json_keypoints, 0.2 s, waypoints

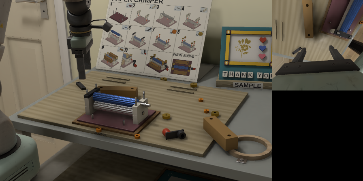R 469 -13 121, 0 -1 -100, -92 -39 0, 82. Camera -659 -831 611, 81 45 -38, 47 -88 -5
{"arm": {"points": [469.1, -12.0, 241.3, 516.1, 7.2, 121.1, 421.9, -32.7, 121.5]}}

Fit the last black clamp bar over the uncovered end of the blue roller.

{"arm": {"points": [512.0, 33.1, 221.3, 554.1, 63.0, 101.5, 470.8, 3.6, 101.1]}}
